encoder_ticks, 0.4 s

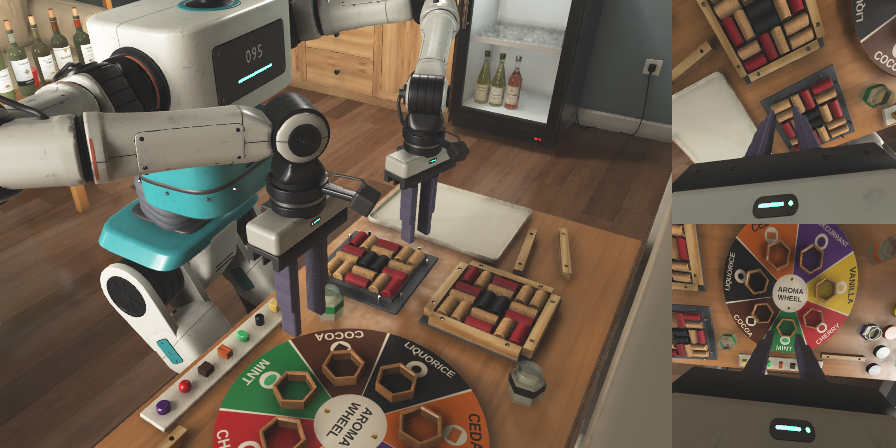R joints 120 64 -116 116 -78 86 -122, 400 -300 167, 0 0 -100, -17 -99 0, 40. L joints 102 21 -109 101 -82 73 53, 428 59 87, 0 0 -100, -40 -92 0, 32. Torso joints 291. Base. Camera 688 -773 668, -38 75 -55, 89 45 -1
3410,2773,732,3365,1159,3025,664,40,3205,2287,802,3192,1119,2881,2649,32,291,0,0,2048

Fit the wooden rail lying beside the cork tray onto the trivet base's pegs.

3409,2773,731,3365,1159,3025,664,40,3166,2332,816,2964,1140,2921,1969,32,291,0,0,2048
